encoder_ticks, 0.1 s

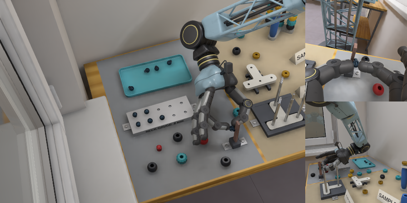R joints 14 72 51 90 -15 100 -57, 499 206 848, -92 -7 -39, -14 98 15, 7, tips 0 -17 158, 30 94 176, 0 14 161, -30 94 176. Torso joints 448. Base. Camera -47 462 1715, 62 -6 -78, -19 -98 -8
2209,2863,2623,3069,1875,3187,1399,7,0,-17,158,30,94,176,0,14,161,-30,94,176,448,0,0,2048

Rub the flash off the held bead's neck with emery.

2204,2878,2614,3062,1864,3177,1393,0,0,-8,153,30,94,176,0,-3,151,-30,94,176,448,0,0,2048
